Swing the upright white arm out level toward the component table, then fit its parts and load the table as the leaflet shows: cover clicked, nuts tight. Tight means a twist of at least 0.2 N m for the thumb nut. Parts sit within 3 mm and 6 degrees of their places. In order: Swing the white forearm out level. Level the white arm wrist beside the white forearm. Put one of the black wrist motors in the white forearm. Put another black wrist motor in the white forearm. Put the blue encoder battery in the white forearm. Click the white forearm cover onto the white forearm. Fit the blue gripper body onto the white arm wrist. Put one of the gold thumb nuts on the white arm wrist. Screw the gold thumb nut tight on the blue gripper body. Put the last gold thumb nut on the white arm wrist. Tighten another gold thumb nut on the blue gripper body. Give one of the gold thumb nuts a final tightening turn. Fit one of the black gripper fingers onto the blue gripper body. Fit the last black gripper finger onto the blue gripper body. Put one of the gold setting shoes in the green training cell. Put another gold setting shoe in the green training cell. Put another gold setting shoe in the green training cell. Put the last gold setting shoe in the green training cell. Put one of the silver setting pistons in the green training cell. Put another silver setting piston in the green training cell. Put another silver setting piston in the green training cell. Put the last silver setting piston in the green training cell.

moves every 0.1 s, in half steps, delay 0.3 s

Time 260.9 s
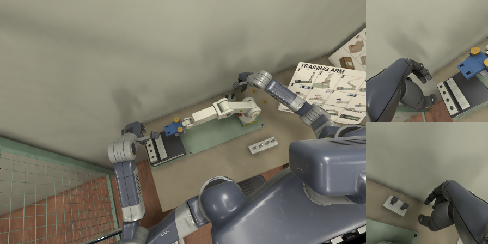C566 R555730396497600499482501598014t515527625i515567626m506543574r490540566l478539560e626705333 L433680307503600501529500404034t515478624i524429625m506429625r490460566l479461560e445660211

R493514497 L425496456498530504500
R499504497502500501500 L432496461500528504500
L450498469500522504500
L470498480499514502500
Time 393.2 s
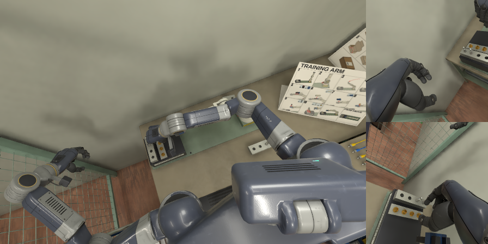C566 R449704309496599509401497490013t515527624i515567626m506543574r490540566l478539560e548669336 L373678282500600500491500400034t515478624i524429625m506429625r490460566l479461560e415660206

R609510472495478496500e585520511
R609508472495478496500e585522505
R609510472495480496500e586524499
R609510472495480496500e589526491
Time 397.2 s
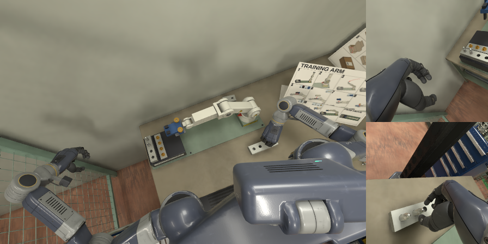C566 R587747319500600500458500409013t515527624i515567626m506543574r490540566l478539560e648684292 L373678282500600500491500400034t515478624i524429625m506429625r490460566l479461560e415660206

R501516498
R501508498
hold
R503500499
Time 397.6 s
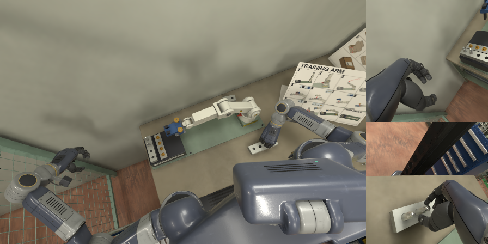C566 R587753319500600500458500409013t515527624i515567626m506543574r490540566l478539560e647687292 L373678282500600500491500400034t515478624i524429625m506429625r490460566l479461560e415660206

Rt500504500i500494499
Rt500505500i500493500
hold
Rt500504500i501495500
Rt500504500i501493500
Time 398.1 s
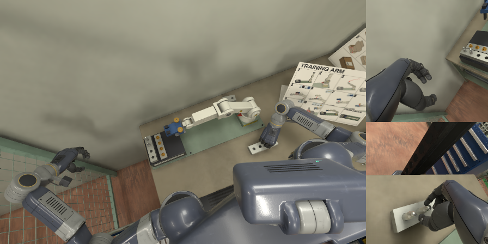C566 R587753319500600500458500409008t515530624i515562626m506543574r490540566l478539560e646687292 L373678282500600500491500400034t515478624i524429625m506429625r490460566l479461560e415660206

Rt500499500i500496500
Rt501504499i501494498l500500499
Rt501509497i502491496m501500497r500500497l500500497
Rt501514496i502490496l501500497
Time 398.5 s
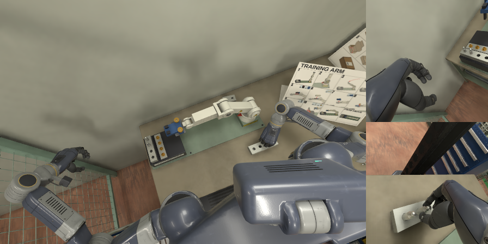C566 R587753319500600500458500409004t515532625i516558627m506543574r490540566l478539560e647687292 L373678282500600500491500400034t515478624i524429625m506429625r490460566l479461560e415660206

R501500498t501513496m500500497r500500497
Ri501489496m500500497r500500497l501501498
Rm500500497l501501498
Rm500500497r500500497l500500498
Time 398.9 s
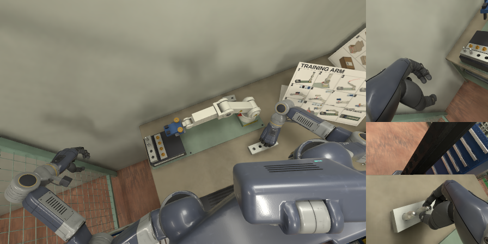C566 R587753319500600500458500409003t515532624i516557626m507544571r490540563l479539557e646687292 L373678282500600500491500400034t515478624i524429625m506429625r490460566l479461560e415660206

R501498498m500500497r500500497l500500498
R501490498
R501478498m500500497r500501498l500501498
R500464500
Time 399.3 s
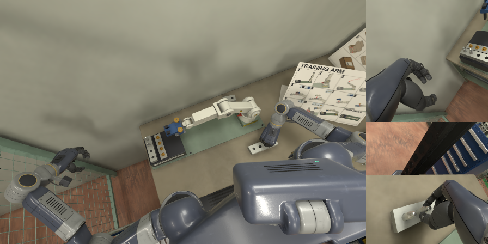C566 R587753319500600500458500409003t515533624i516557626m506544568r490540560l479540554e647687292 L373678282500600500491500400034t515478624i524429625m506429625r490460566l479461560e415660206

R494450499e508480508
R474446495500502500500m500501498r499501499l500501499e503482517
R453448492500504500500e494494528
R429452488499506502500e482504540
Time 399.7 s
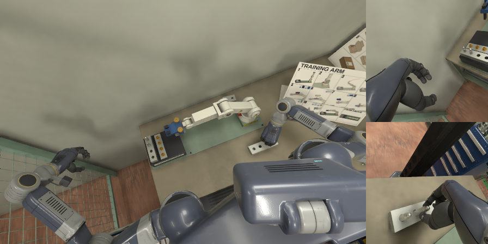C566 R586746319500600500458500409003t515533624i516557626m507544565r491541558l479541552e648684293 L373678282500600500491500400034t515478624i524429625m506429625r490460566l479461560e415660206

R411454485501506503500r500501499l500500499e472510553
R404454484501506503500e464510563
R404456486501506503500e454508569
R402456485501506503500e446508572
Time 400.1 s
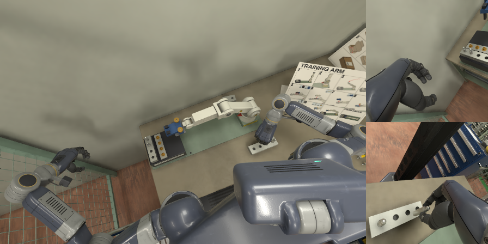C566 R571735316499600500455500411003t515533624i516557626m507545563r490542557l478542551e644684301 L373678282500600500491500400034t515478624i524429625m506429625r490460566l479461560e415660206

R402458483501506503500e438502575
R401464482499506502500e429498576
R401470482499506502500e419496574
R399478482500506500500e411496568
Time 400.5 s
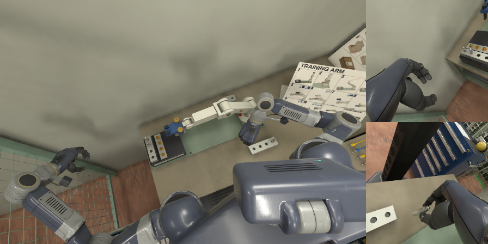C566 R550725313499600501451500413003t515533624i516557626m507545563r490543556l478542551e632685318 L373678282500600500491500400034t515478624i524429625m506429625r490460566l479461560e415660206

R397482481e403494562
R395486480502504501500e398490553
R395488480501504503500e397488544
R396486483499506502500e397484535
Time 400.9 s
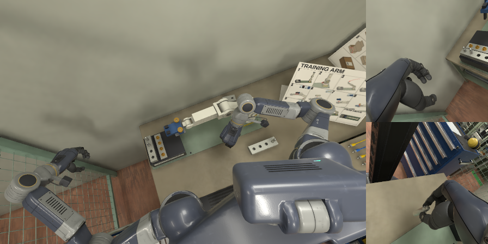C566 R527720309500600500448500415003t515533624i516557626m507545563r490543556l478542551e613684333 L373678282500600500491500400034t515478624i524429625m506429625r490460566l479461560e415660206

R396486483500510500500
R395488484501516503500
R395488484503520503500e411484509
R396488487503526503500e415478504
